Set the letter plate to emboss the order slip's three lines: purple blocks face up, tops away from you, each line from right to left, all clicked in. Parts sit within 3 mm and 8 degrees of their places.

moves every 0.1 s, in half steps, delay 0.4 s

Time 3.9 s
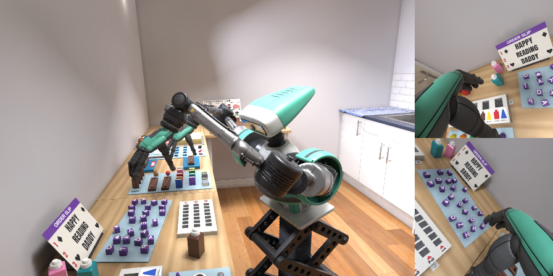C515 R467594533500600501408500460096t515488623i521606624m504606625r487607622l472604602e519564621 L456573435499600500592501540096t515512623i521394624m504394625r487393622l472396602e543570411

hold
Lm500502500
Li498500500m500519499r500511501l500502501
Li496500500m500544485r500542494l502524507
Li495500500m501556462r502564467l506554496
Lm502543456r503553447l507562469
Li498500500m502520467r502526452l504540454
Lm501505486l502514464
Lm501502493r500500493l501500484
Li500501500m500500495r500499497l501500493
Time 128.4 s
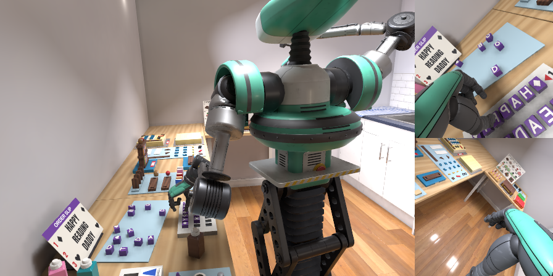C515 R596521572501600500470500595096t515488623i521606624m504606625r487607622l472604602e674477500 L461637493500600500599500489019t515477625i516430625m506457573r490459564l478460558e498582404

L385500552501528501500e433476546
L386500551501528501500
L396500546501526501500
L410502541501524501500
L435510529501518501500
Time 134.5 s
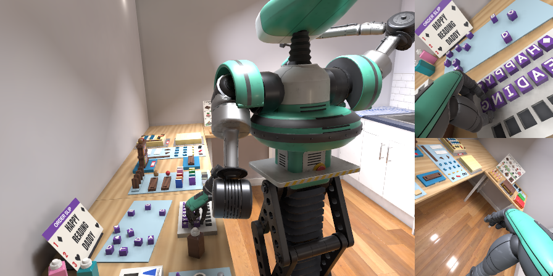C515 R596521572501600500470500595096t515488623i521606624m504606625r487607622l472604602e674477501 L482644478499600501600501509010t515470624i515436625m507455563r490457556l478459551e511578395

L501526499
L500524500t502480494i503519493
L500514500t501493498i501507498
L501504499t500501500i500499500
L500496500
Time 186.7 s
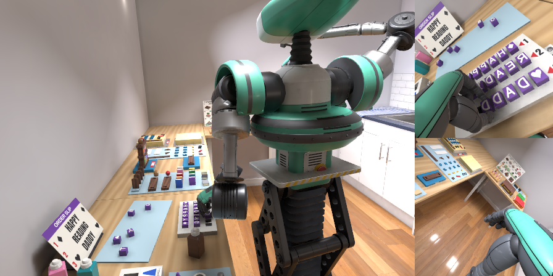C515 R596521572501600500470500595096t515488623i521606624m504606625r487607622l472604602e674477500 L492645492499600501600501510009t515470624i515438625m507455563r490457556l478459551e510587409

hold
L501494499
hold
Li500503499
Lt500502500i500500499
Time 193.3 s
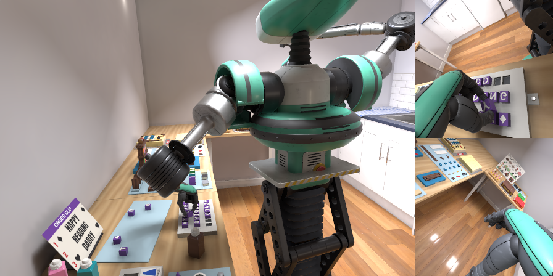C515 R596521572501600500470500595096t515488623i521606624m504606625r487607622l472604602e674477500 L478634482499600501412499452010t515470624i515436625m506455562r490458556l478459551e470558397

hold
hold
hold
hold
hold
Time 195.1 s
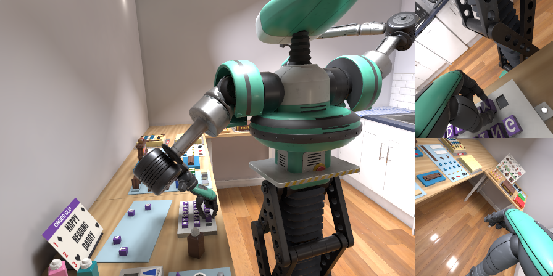C515 R596521572501600500470500595096t515488623i521606624m504606625r487607622l472604602e674477500 L493643485500600500400500495010t515471624i515437625m506455562r489457556l478459551e465564410

L500502500t503482494i503517494m500500501r500500501
L500506500t504472489i505526489
L500512500t504471488i505527488
L501518499t503471488i505528488r500499500
L501522499
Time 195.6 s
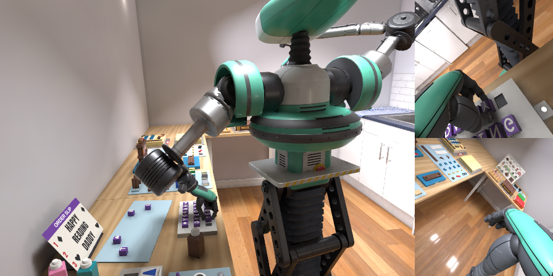C515 R596521572501600500470500595096t515488623i521606624m504606625r487607622l472604602e674477500 L493644485500600500400500495010t515471624i515437625m506455562r489457556l478459551e465565411

L501524499r500499499
hold
Lt502474490i503524490m500500499l500499500
L501512496t501480494i502518494
L501500496t500484496i501514496
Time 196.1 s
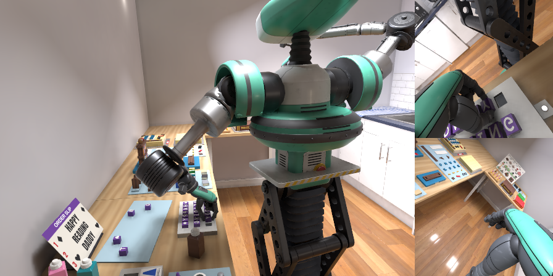C515 R596521572501600500470500595096t515488623i521606624m504606625r487607622l472604602e674477501 L493645485500600500400500495009t517470623i517438624m506455563r490457556l478459551e466566411

L500494497t500487497i500511497
L500490497t500489498i500509498
Lt500492498i500507498
Lt501494499i501505499m500500501l501501500
Lt501496499i501504499m500501503r500501502l501501501
Lt500497499i500503499m500501504r500502503l501501503
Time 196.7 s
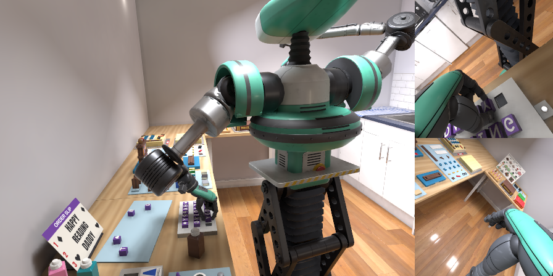C515 R595521572501600500470500595096t515488623i521606624m504606625r487607622l472604602e674477500 L493644485500600500400500495010t515471624i515437625m506455562r490457556l478458551e465565411

Lt500498499i500502499m500500502r500501502l500501501
L500494500t500499500i500501500m500499499r500499499l500500499
L500490500t500499500i500499500m500500498r500500498
L500480500t500501500i500499500m500500498r500499498
L499470499t500502500i500498500
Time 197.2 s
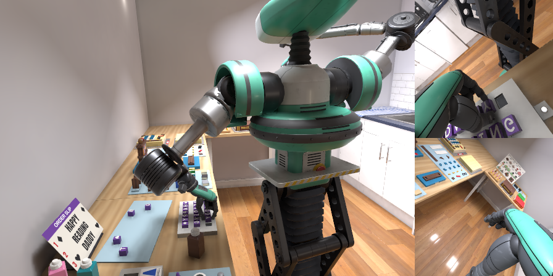C515 R596521572501600500470500595096t515488623i521606624m504606625r487607622l472604602e674477500 L493644485500600500400500495011t515472624i515436625m506456565r490458558l478459553e465565411

L486470494t500506500i500494500m500500502r500501502l500500501
L467478490t500504500i500495500m500500504r500501504l501501505
L443490484500498500500m500500506
L422498477m500500506r500501507l500501503
L403500470500496500500m500500506l501502503
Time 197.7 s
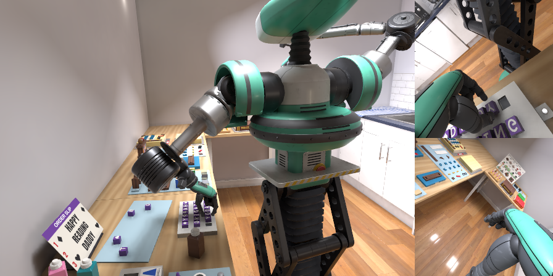C515 R596521572501600500470500595096t515488623i521606624m504606625r487607622l472604602e674477500 L493639485500600500400500495013t515473624i515434625m506456563r490457556l478459551e464563410

L394500469m500500502l501501503
L389500467500496500500m500500502r500500502
L388500466m500500502
L388500466499498501500l500500501
L389500467499496501500l500500501
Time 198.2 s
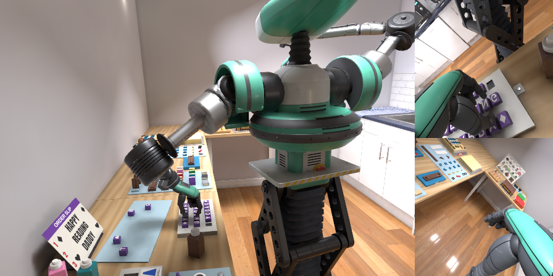C515 R596521572501600500470500595096t515488623i521606624m504606625r487607622l472604602e674477500 L474637479500600500400500493019t515477624i515430625m506456571r490459564l479461557e461556407

L389500467m500500501
L389500467499496501500
L388502469
L391502469499498501500
L399500471500498503500
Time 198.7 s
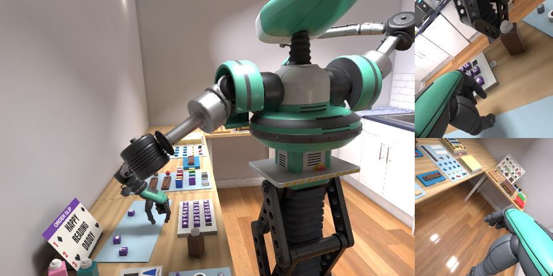C515 R596521572501600500470500595096t515488623i521606624m504606625r487607622l472604602e674477500 L442637470501600500401501490019t515477624i515430625m506456573r490459566l479461559e458553409

L412502476
L435512481499498501500
L457520489
L482516496
L494508500
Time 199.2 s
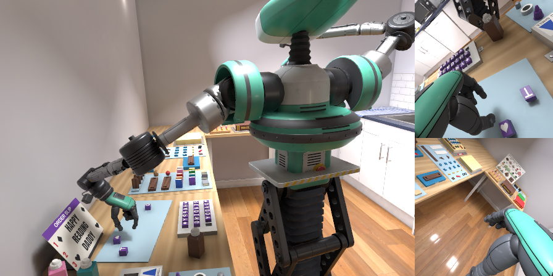C515 R595521572501600500470500595096t515488623i521606624m504606625r487607622l472604602e674477500 L415637462500600501401500487019t515477624i515430625m506456574r490459566l479461559e453555423

hold
hold
L500510500499502501500
L500522500497502503500
L501526501
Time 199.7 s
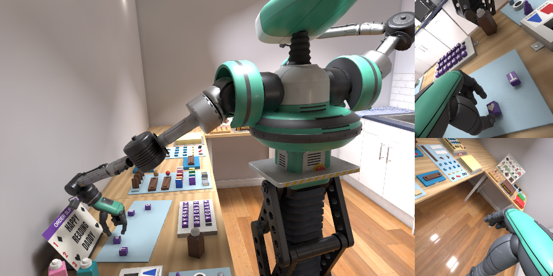C515 R596521572501600500470500595096t515488623i521606624m504606625r487607622l472604602e674477500 L409640460500600500401500486019t515477624i515430625m506456574r490459566l479461559e452557432

L501522501t500497500i500502500
L499514501t500495500i500508500
Lt500495500i500510500
L500500500t500495500i500505500
Lt499500500i500501500
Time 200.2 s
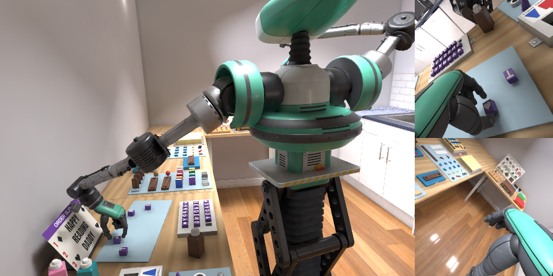C515 R596521572501600500470500595096t515488623i521606624m504606625r487607622l472604602e674477500 L409644460499600499401499487019t515477624i515430625m506456574r490459566l479461559e453559435

Lt500495499i500504499
Lt501491497i501509497m500500497r500500497l500499498
Lt501488497i501512497l501500497
L500496500i502511497m500500497
L500480500i502511497m500500497r500500497l501499498
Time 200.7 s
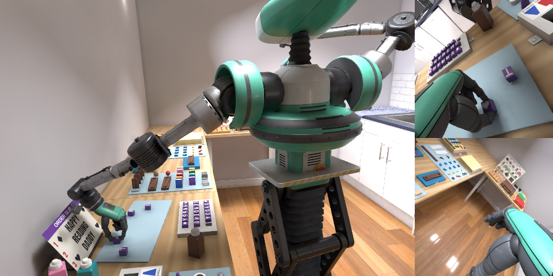C515 R596521572501600500470500595096t515488623i521606624m504606625r487607622l472604602e674477500 L409645460499600499401499487012t515473625i515436626m506456574r490459566l479461559e453559438

L501464499501498501500t501489497m500500497l500500498
L510458498500488506500m500500497r500500497l500500498
L523460503499476507500m500500497r500500497l500500498e499460409
L537470508497466509500e510466409
L547482512496458510500m500500497r500499497l500499498e529490413
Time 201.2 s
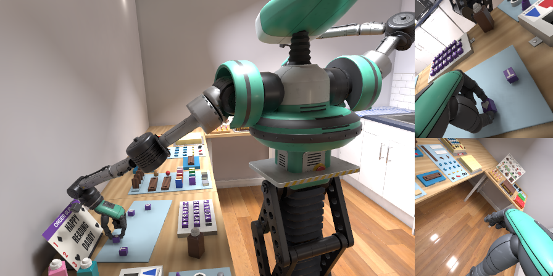C515 R596521572501600500470500595096t515488623i521606624m504606625r487607622l472604602e674477500 L409643460499600499401499487010t515471624i516437625m507456570r490459562l479460556e453559436

L552492512496450513500e547514415
L562496513492434514500m500500497l500499498e563520413
L575496518490418516500r499499498
L584496520489410514500
L588498522489408509500e579522437
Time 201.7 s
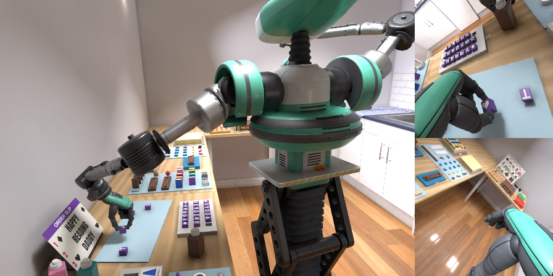C515 R596521572501600500470500595096t515488623i521606624m504606625r487607622l472604602e674477500 L417635462491599495408490461010t515471624i516437625m507456566r490459558l479460553e455552414

L588498524492406506500e589540455
L587500526494406503500e590542465
L587500523496406501500e592538475
L586500520500408500500e602542485
L585498519503408500500e620548494
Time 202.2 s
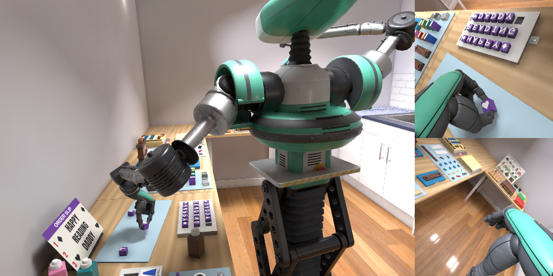C515 R596521572501600500470500595096t515488623i521606624m504606625r487607622l472604602e674477501 L437635466490597477461475411010t515471624i516437625m507456563r490458556l478459551e473557393

L585500519506406503500e636548507
L585500519507406507500e626528509
L588500516509408508500e608508504
L586500515509408514500e595498506
L585500516510408518500e585502516
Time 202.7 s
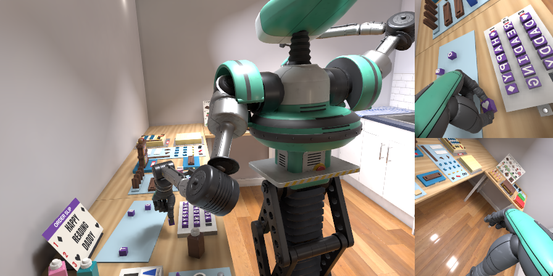C515 R595521572501600500470500595096t515488623i521606624m504606625r487607622l472604602e674477501 L460635471510597477540475412010t515471624i516437625m507456563r490458556l478459551e500568387

L579504516507414521500e565510525
L571512513504426521500e541520532
L552518512502444518500e517524531
L534522508502462513500e500522525
L516518504500480506500e496514516
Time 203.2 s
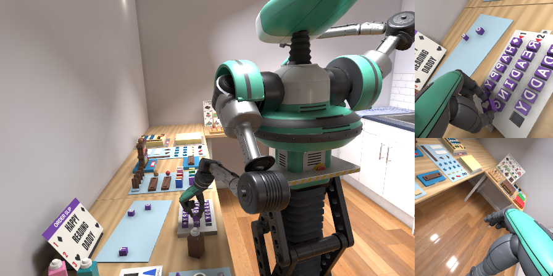C515 R596521572501600500470500595096t515488623i521606624m504606625r487607622l472604602e674477500 L483635476511599497595489470010t515471624i516437625m507456563r490458556l478459551e528571389

hold
hold
hold
L500508497500496500500e494504503
L500516497500492500500e489508506
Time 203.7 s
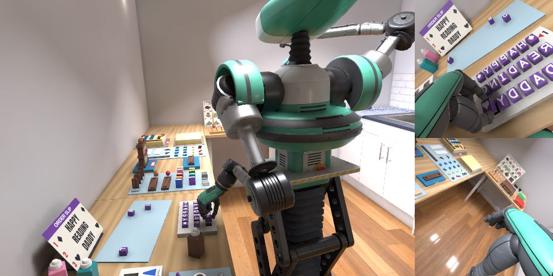C515 R596521572501600500470500595096t515488623i521606624m504606625r487607622l472604602e674477500 L493639478499600501600501507010t515471624i516437625m507456563r490458556l478459551e533576396

L499518499e483510506
L497514500500498500500e479508502
L499512499e477506500
L500508500e479504499
L500504500t502489497m500499499r500499500l500499500e486502500
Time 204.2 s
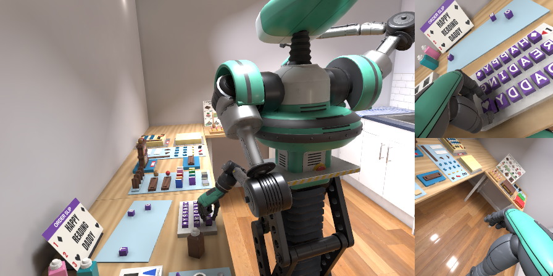C515 R596521572501600500470500595096t515488623i521606624m504606625r487607622l472604602e674477500 L493642478499600501599501510010t515471624i516437625m507456563r490458556l478459551e531577397

hold
hold
L500504500t502483495i502518494m500500501e492502500
L500506500t503476492i504524490e483504500
L500512500e477504500
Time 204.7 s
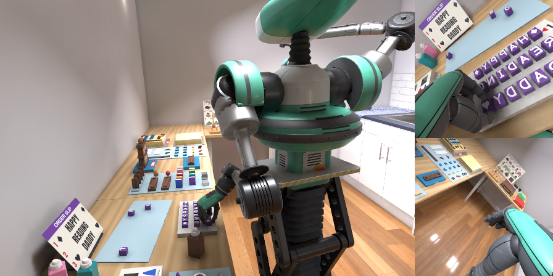C515 R596521572501600500470500595096t515488623i521606624m504606625r487607622l472604602e674477500 L493644478499600501599501511010t516471624i516437625m507455563r490457556l478458551e527578396

L501516499t503475491e477504503
L501520499i504524490m500500499e477504503
L500522500t503474491i503525490e479506504
L500524503499500499500t501473490i500526489e486506506
L501522507t499473490i493523490e493506507
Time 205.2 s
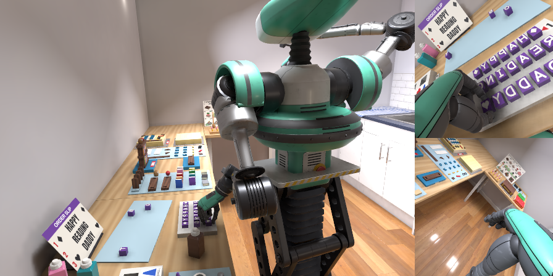C515 R596521572501600500470500595096t515488623i521606624m504606625r487607622l472604602e674477500 L493645478499600501599501511009t516471624i517438625m507455563r490457556l478458551e523579396

L500512503t500478493i495520492e489502503
L500500497t502484496i500516495e483500497
L501494493t503488498i502511497e479498496
L501490493t503491499i501509498e480498497
L501490496t502493499i500507498m500500501e487498499
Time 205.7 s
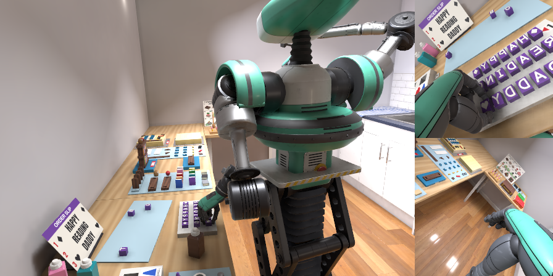C515 R596521572501600500470500595096t515488623i521606624m504606625r487607622l472604602e674477500 L493645479499600501599501511009t513471624i515438625m507455562r490457556l478458551e520579397

Lt500495499i500505499m500500502r500500501l501501501
Lt499496499i500504499m500501504r500501502l501501502
Lt499497499m500501504r500501503l501501503
Lt499498499i500503499m500500502l500500502
L500492497t500499500i500501500m500499499r500500499l500500499
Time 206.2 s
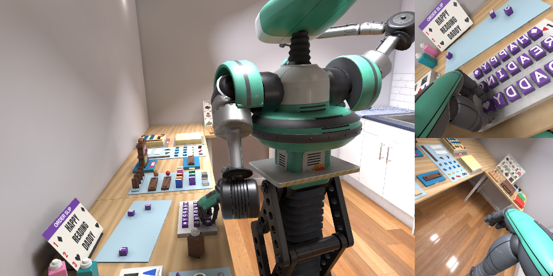C515 R595521572501600500470500595096t515488623i521606624m504606625r487607622l472604602e674477501 L493644478499600500599501511011t515472625i515437626m507455563r490457556l478458551e516579396

L501488499t501500500i501500500m500500498
L500480500t500501500i500499500m500500498
L499472501501502499500r500499499
L493472507501512493500t500503500i499496500m500500502r500500502l500500502
L486476511500524486500t500507500i500492500m500502504l501502503
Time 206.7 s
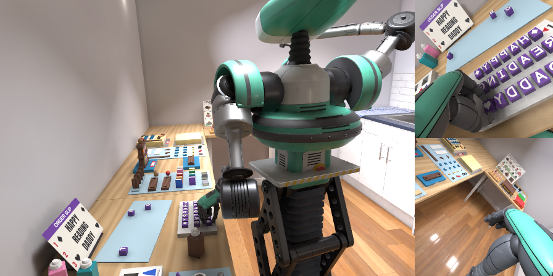C515 R596521572501600500470500595096t515488623i521606624m504606625r487607622l472604602e674477501 L493642478499600500599501511012t515472625i515436626m507455565r490458558l478459553e516579396

L475478520497542477500t500512500i500487500m499501507r500502506l501502505
L466474529497558472500t500516500i500484500l501501504e412480490
L459464539495574473500t500514499i500485499m499499505r500501505l500500503e390474498
L458458543496582479500m500499504r500500502l500500502e383468508
L458454546496586487500t500504500r500500502l500500502e386460517
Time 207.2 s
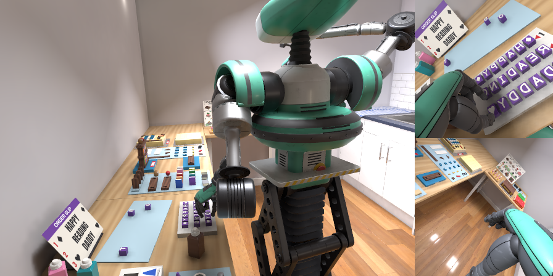C515 R596521572501600500470500595096t515488623i521606624m504606625r487607622l472604602e674477500 L491637479506600500600494499018t515477625i515431626m507457567r490458559l478460554e513577394

L461456543499586496500i500499500e393450518
L462456541507586504500
L464458537516584510500r500500501
L468460533523578511500
L471466527528568508500
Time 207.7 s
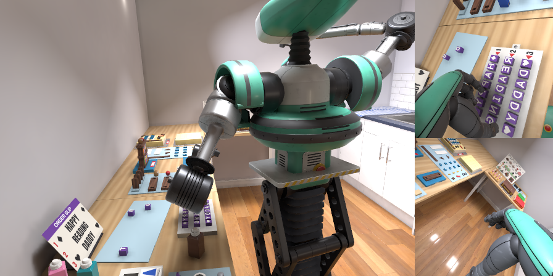C515 R595521572501600500470500595096t515488623i521606624m504606625r487607622l472604602e674477500 L481627489518597484574476437043t515493624i515414625m506456574r490460565l478461559e486570395

L476476519526550505500e494462477
L485484510520532503500e511488480
L493492504510514501500e513502487
L499498501504504501500
L500500500
